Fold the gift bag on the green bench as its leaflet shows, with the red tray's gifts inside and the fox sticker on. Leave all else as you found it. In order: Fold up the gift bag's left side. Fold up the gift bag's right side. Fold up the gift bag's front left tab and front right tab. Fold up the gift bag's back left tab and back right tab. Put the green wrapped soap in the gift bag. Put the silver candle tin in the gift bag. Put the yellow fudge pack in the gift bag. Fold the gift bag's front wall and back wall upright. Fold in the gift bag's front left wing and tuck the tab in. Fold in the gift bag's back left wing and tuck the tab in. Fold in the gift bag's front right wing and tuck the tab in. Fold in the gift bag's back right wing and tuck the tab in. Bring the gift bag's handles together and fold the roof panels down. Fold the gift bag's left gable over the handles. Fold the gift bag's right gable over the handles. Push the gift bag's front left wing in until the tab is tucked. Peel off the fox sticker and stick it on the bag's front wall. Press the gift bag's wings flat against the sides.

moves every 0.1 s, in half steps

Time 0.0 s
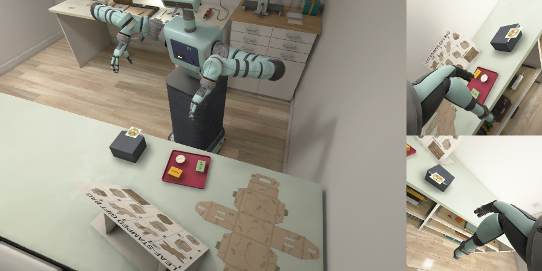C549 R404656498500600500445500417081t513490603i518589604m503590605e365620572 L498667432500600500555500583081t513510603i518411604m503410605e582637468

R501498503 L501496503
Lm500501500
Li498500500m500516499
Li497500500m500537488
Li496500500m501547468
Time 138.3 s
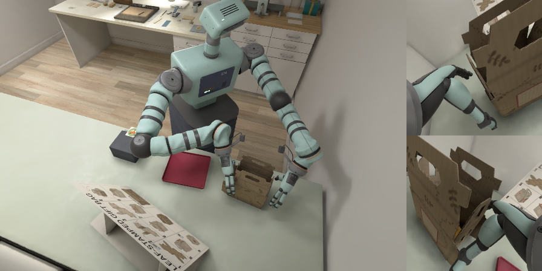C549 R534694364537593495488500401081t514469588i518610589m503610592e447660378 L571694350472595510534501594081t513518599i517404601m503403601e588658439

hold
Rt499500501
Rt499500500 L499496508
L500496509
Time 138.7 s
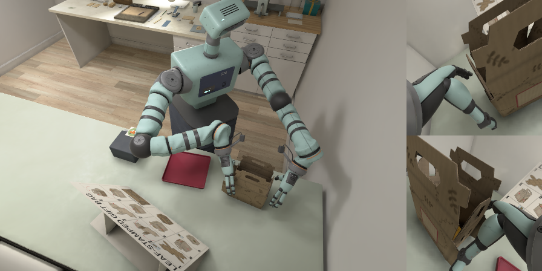C549 R534694364537593495488500401081t513469589i518609590m503609592e447660378 L571694350472595510534501594081t513518599i517404601m503403601e588659440

hold
hold
hold
hold
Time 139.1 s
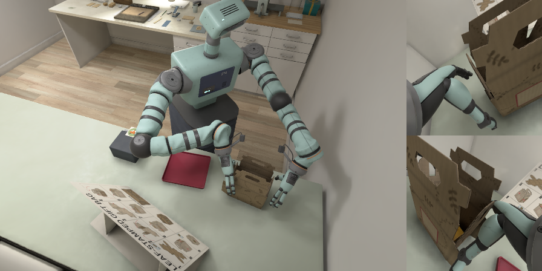C549 R534694364537593495488500401081t513469589i518609590m503609592e447660378 L572694350472595510534501594081t513518599i517404601m503403601e589659440

L485494509504504511500
L470490513510508522500
L464486517510506526500
L468486518509502524500
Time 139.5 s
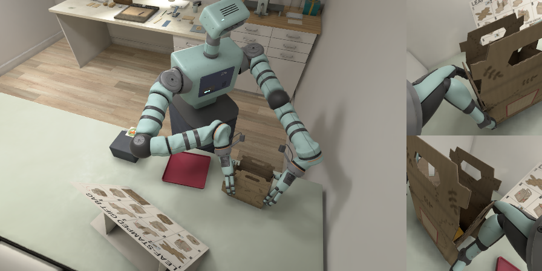C549 R534694364537593495488500401081t513469589i518609590m503609592e447660378 L565693352458589517538500593081t513518599i517404601m503403601e584654438

L484490517507500514500i501497498
Li501496497
Li502496496
Li502496496
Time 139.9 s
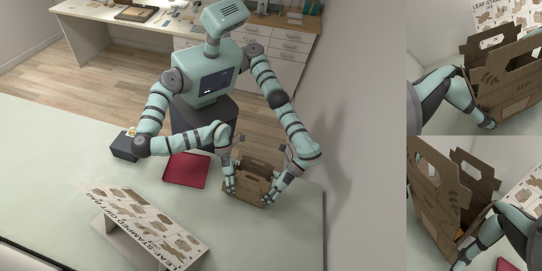C549 R534694364537593495488500401081t513469589i518609590m503609592e447660378 L564692353454587519538499593081t513518599i518401600m503403601e584654438

Li501500497
Rt500501500 Li500501500
L499498508i499502502
L498498510
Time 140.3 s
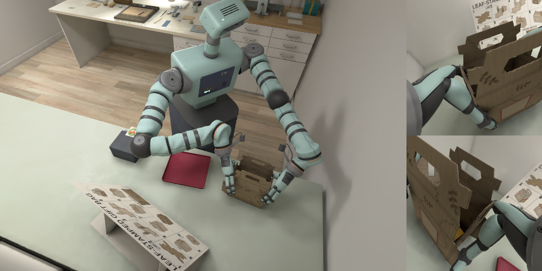C549 R534694364537593495488500401081t513469588i518609590m503609592e447660378 L563692353454587519538499593081t512518599i518402599m503403601e584654438

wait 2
Lt501500500
Rt501500501
Li500506504m500506504
Rt500500501 Li500511506m500512504
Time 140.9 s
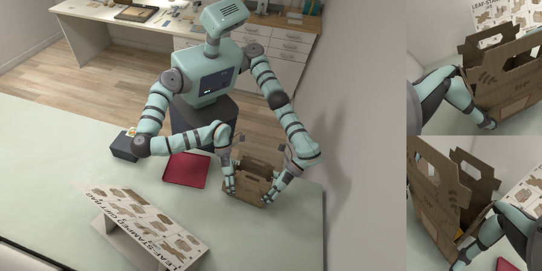C549 R534694364537593495488500401081t513469589i518609590m503609592e447660378 L563692353454587519538499593081t513518599i518404601m503405603e584656438

Li500507503m500513503
Lt500497501m500500499
Lt500492503i500502501m500497499
hold
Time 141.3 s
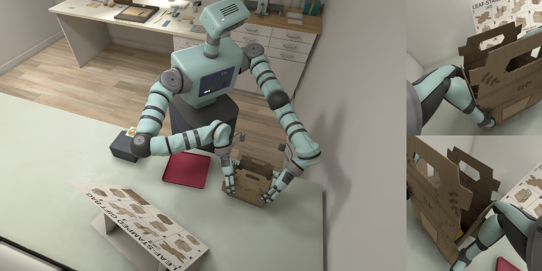C549 R534694364537593495488500401081t513469589i518609590m503609592e447660378 L564692353454587519538500593081t512514601i517408603m503410604e584656438

Lt501493502i500505502m500501501
Lt501497501i500507503
Li500508503
L497496507t502497501
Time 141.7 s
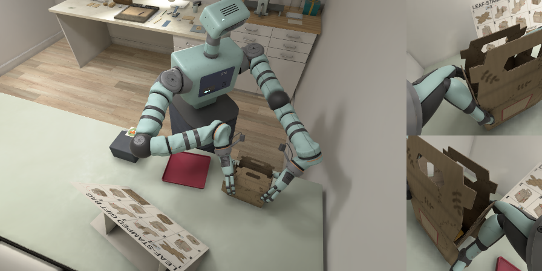C549 R534694364537593495488500401081t512469589i518609590m503609592e447660378 L564692353454587519538500593081t512512601i517409604m503411605e584656438

Lt502495502i500508503m500501501
hold
Rt501500499 Lt502493502i500509503m500502500
Lt502491502m500502500
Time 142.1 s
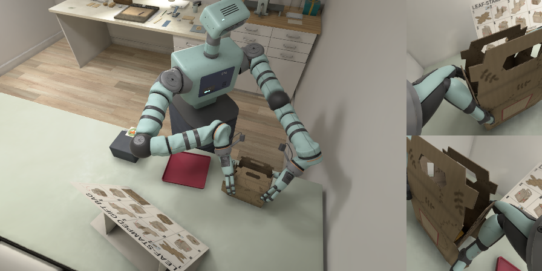C549 R534694364537593495488500401081t512469589i518609590m503609592e447660378 L564692353454587519538500593081t512511602i517410604m503413605e585656438

hold
Lt502491502i500511503m500502500
Rt501500500 Lt502490502i500512503
Rt502500500 Lt502489502i499513503m500502500
Lt502487502i499511503m500502500
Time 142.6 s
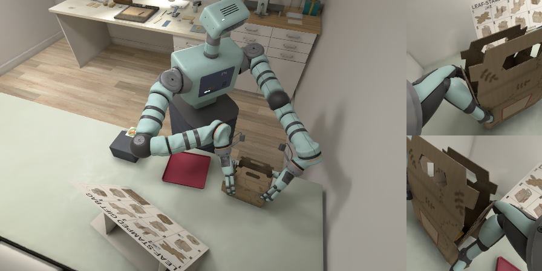C549 R534694364537593495488500401081t513469588i518609590m503609592e447660378 L564692353454587519538499592081t512510602i518413605m503414605e585656438

Rt500505506i500496504m500494505
Rt499510509i500490508m500489508
Rt499512510i500488509m500488509
Rt500504504i500501499m500502498 Lm500504501
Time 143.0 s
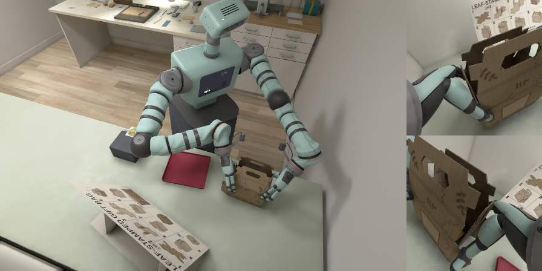C549 R534694364537593496488500401081t512474594i518599598m503599600e447660378 L564692353455587520538499592081t512508603i518409604m503413605e584656438

Rt500501500i500503497m500504496 L498498504
Rm500505495
Rt500506503i500496502m500496502
hold
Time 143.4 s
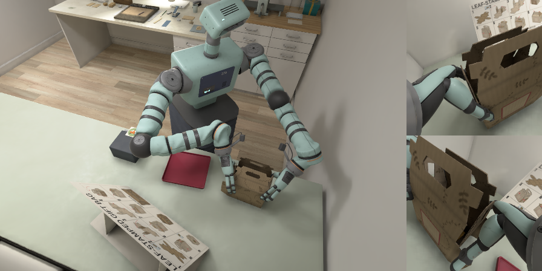C549 R534694364537593496488500401081t513474594i518602596m503602597e447660378 L564692353455587520538499592081t513508603i518409603m503413605e584655438

Rm500496503
Lt501491501m500505501
Ri500499501
hold
Rt500505503i500499501
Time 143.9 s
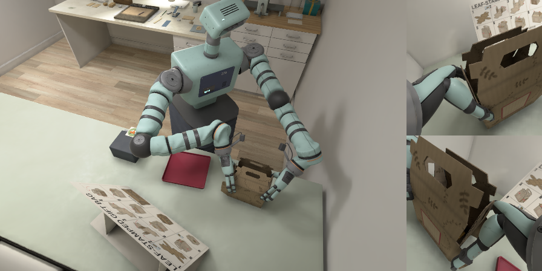C549 R534694364537593496488500401081t512477596i518599598m503600599e447660378 L564692353455587520538499592081t513508603i518409603m503413606e584655438

Rt500505502i500498501m500498501
Ri500498501
Rt500505502i500498501m500498501
Ri500498501
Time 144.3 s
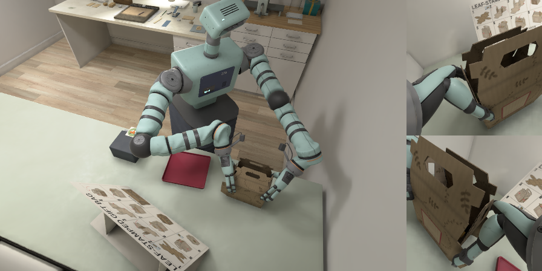C549 R534694364537593495488500401081t512481598i517597599m503598600e447660378 L564692353454587519538499592081t514508603i518409603m503413606e584656438

Rm500499501
Rt501503502i500499501m500499501 Lt499492501m501506501
Rt501504502i500498501m500498501
Rt501505503i500497502m500497502
